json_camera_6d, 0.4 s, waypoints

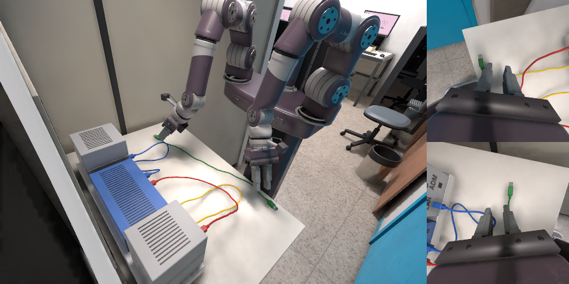R -197 -32 822, -59 49 64, 38 -53 76, 26. L 154 139 647, 5 99 12, -96 9 -28, 26. Base. Camera 1377, 11 -78 -61
{"right": {"position": [-0.197, -0.032, 0.822], "rotation": [-0.716, -0.687, -0.126, 0.378, -0.533, 0.757], "gripper": 0.026}, "left": {"position": [0.154, 0.139, 0.647], "rotation": [0.286, 0.099, -0.953, -0.957, 0.086, -0.278], "gripper": 0.026}, "base": [0.000, 0.000, 0.000]}

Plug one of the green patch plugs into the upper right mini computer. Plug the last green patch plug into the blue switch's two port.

{"right": {"position": [-0.208, -0.054, 0.853], "rotation": [-0.643, -0.766, -0.006, 0.551, -0.468, 0.691], "gripper": 0.026}, "left": {"position": [0.182, 0.133, 0.679], "rotation": [0.436, 0.078, -0.897, -0.887, 0.206, -0.413], "gripper": 0.026}, "base": [0.000, 0.000, 0.000]}
